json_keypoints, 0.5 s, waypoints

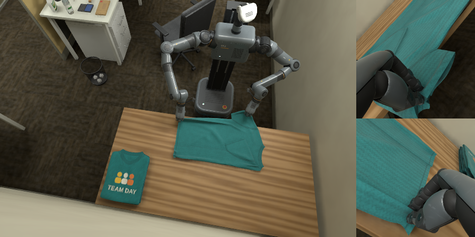R 607 -296 42, 0 0 -100, 100 -1 0, 0, tips 16 36 124, 24 51 125, 6 52 126, -13 48 121. L 474 203 45, -1 -1 -100, -95 32 1, 0, tips 16 -38 125, 24 -52 125, 6 -51 126, -13 -47 121. Base. Camera 1287 -211 1557, -41 -7 -91, -16 99 0
{"right": {"points": [606.6, -296.4, 162.2, 596.6, -296.4, 42.2, 616.6, -296.6, 42.2], "thumb": [16.2, 36.4, 124.0], "index": [23.8, 51.5, 125.2], "middle": [5.6, 52.3, 125.6], "ring": [-12.6, 47.7, 120.9]}, "left": {"points": [475.7, 204.7, 164.9, 464.7, 206.7, 45.0, 483.7, 200.2, 44.8], "thumb": [15.7, -37.6, 124.5], "index": [23.9, -51.7, 125.3], "middle": [5.6, -50.9, 126.2], "ring": [-12.6, -47.2, 121.2]}, "base": [0.0, 0.0, 0.000]}

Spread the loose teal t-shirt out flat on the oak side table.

{"right": {"points": [608.6, -296.1, 165.1, 598.6, -296.1, 45.1, 618.6, -296.2, 45.1], "thumb": [21.2, 72.4, 106.3], "index": [21.8, 28.5, 114.3], "middle": [5.6, 40.6, 119.7], "ring": [-13.1, 48.4, 120.9]}, "left": {"points": [482.7, 205.3, 177.8, 471.4, 206.7, 58.0, 490.3, 200.3, 57.8], "thumb": [22.1, -75.2, 105.8], "index": [21.8, -30.4, 115.2], "middle": [5.6, -36.9, 118.8], "ring": [-13.1, -47.1, 121.2]}, "base": [-0.1, 0.0, 0.000]}
